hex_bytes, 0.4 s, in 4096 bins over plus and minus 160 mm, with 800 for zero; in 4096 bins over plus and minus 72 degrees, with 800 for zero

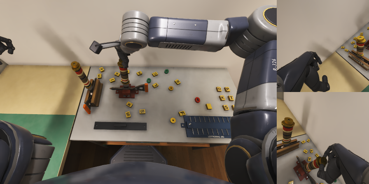R -66 384 369, -1 100 -1, -38 1 92, 10, tips 18 29 106, 18 64 108, 7 45 63, -10 43 56, -22 41 51. L -491 325 327, 9 100 -2, -19 0 -98, 26, tips 16 -19 107, 16 -75 108, 6 -44 74, -10 -40 66, -21 -39 59. Base. Head 1 60. Camera 1403, 0 87 50, 100 0 0

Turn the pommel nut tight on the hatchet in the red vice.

8097E77F87F77FFCAFFFF8008008008008008008008008008008008008008008007FB801802800800800BC4800800800800800800800800800800800800800800800800800800800800
